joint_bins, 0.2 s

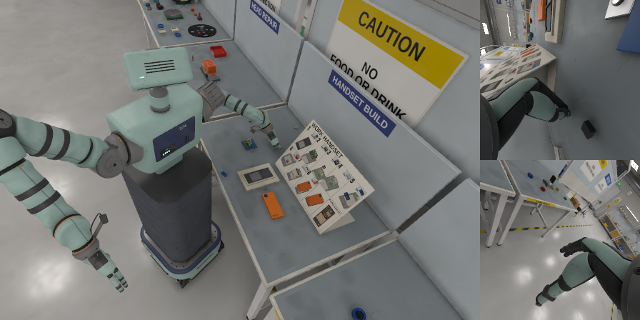R joints 20 147 -51 142 32 -5 98, 307 -412 209, 0 0 -100, 100 0 0, 81, tips 13 -10 103, 18 89 104, 3 90 105. L joints -42 38 27 119 65 -38 -46, 245 542 16, 29 53 -80, -88 48 0, 0, tips 13 -32 105, 14 -42 105, 5 -37 62. Torso joints 270. Base. Camera 706 -397 1041, -40 52 -75, 74 67 8

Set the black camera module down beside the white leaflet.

128 128 128 128 128 128 128 255 128 128 128 128 128 128 128 128 128 126 129 130 130 129 128 129 1 128 130 128 128 127 127 128 128 128 128 128 128 128
